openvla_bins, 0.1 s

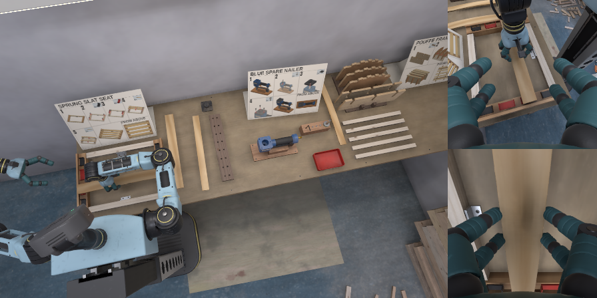R -562 166 1339, 3 31 95, -21 -93 31, 44, tips 19 -29 130, 19 30 131, -19 30 131, -19 -29 131. L -760 104 1120, 81 24 53, -7 95 -32, 70, tips 19 43 131, 19 -43 131, -19 -44 131, -19 44 131. Base. Camera 1400, 1 -32 -95

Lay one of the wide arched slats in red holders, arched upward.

128 129 131 127 129 127 66 128 128 128 128 128 128 128 128 128 128 128 128 128 128 128 128 128 128 162 128 128 128 128 128 128 128 128 128 128 128 128 128 128 128
